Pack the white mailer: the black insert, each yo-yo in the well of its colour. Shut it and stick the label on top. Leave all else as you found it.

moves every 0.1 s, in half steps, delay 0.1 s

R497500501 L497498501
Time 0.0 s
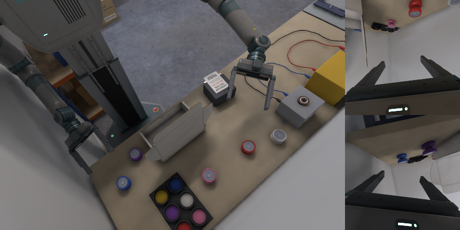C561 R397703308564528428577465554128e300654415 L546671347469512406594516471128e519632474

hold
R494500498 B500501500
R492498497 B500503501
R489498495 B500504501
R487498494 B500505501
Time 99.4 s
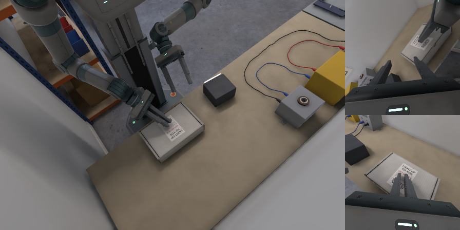C561 R467709352567567468457500410012e353665420 L486690386532550420414550497080e515662507

R485522519 L500500500
R494522508
R498518503
hold
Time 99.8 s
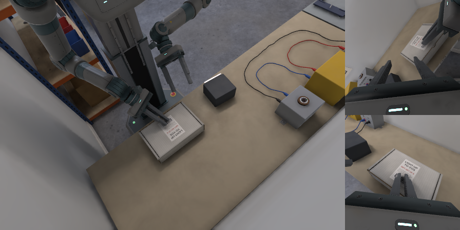C561 R465711354567566468457500410012e350663423 L486690386532550420413550497080e515662507

hold
hold
hold
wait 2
L499498497
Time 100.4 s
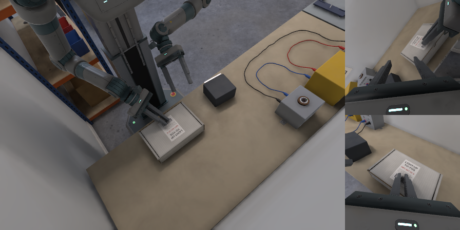C561 R465711354568566467457500410012e349663424 L486690386532550420413550497080e515662507

hold
L501498496
L499500497
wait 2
R497508501
R497500501
R495486497
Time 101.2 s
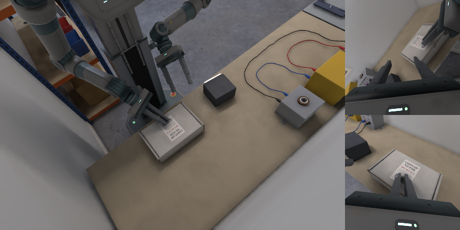C561 R465711355568566467457500410012e349663424 L486690385532550420413550497080e515662507

R491468489501504503540
R479446471500510500540
R463434455500516500540
R448430438500520500528
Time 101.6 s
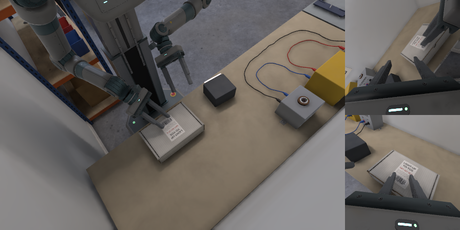C561 R464708353567567467455500411052e349663424 L486690385532550420413550497080e515662507

R440428428500524500500e504502501
R439430422500526500500 Le508500496
R441436426500526500500
R453448441500520500500
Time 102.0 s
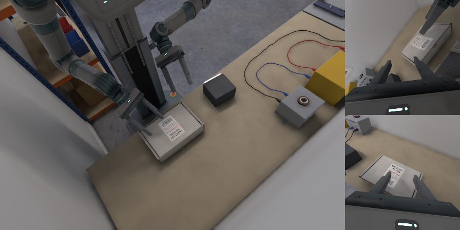C561 R455696342562567459445500417080e349663424 L486690385532550420413550497080e515662507

R465464459500516500500
R480478477
hold
hold
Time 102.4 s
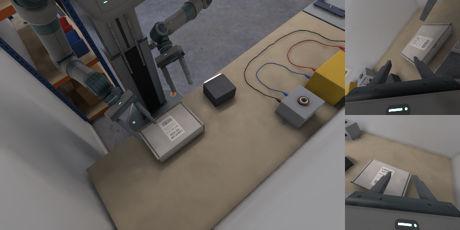C561 R449690334558567454437501422080e350664422 L486690385532550420413550497080e516662506

R498498499
hold
hold
hold
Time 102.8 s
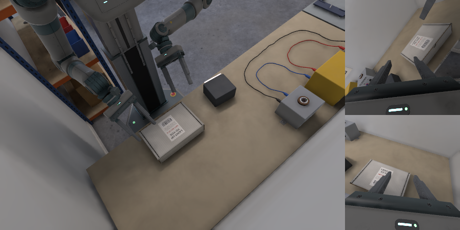C561 R449689334558567453436501423080e351664422 L486690385532550420413550497080e516662506

hold
hold
hold
hold
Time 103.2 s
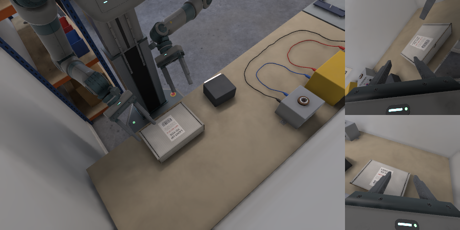C561 R449689334558567453436501423080e351664422 L486690385532550420413550497080e516662506

done
